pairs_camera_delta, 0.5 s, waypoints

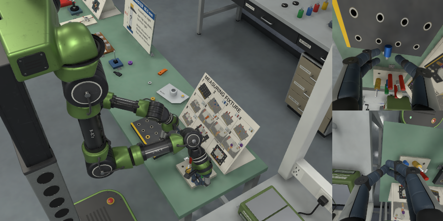R 140 298 1398, 0 69 72, -67 -54 51, 0, tips 0 -5 145, 12 4 146, -12 4 146. L 31 152 1659, 10 79 61, 83 -40 39, 32, tips 0 25 146, 12 -24 147, -12 -24 147. Base. Camera 1367, 0 -69 -72

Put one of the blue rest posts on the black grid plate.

R: position x=+0 y=+0 z=+0 thumb thumb_x=+0 thumb_y=+1 thumb_z=+0 index index_x=+0 index_y=-2 index_z=-1 middle middle_x=+0 middle_y=-2 middle_z=-1 | L: position x=+0 y=+20 z=+20 grip=+1 thumb thumb_x=+0 thumb_y=+0 thumb_z=+0 index index_x=+0 index_y=+0 index_z=+0 middle middle_x=+0 middle_y=+0 middle_z=+0 | base forward=+0 left=+0 turn_left=+0.0
